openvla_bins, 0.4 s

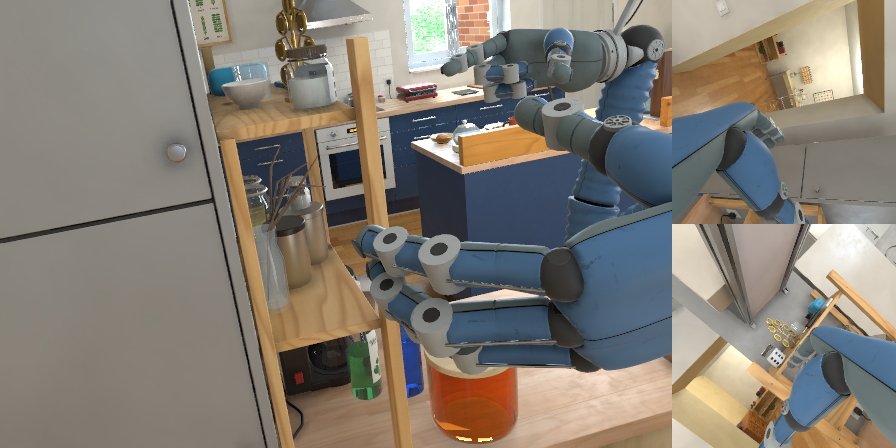R 260 -238 903, -55 44 -71, -83 -18 53, 103, tips 26 -13 197, 27 162 199, 11 70 120, -18 64 106. L 98 -29 435, -56 -34 75, 73 -63 26, 146, tips 27 11 198, 37 -160 200, 7 -162 200, -22 -162 194. Camera 480, -13 -93 -34

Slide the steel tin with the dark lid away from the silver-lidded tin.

75 120 161 144 165 127 135 128 130 128 127 114 128 128 128 128 128 128 128 129 123 143 155 133 90 181 128 117 128 128 139 128 128 140 128 128 140 128
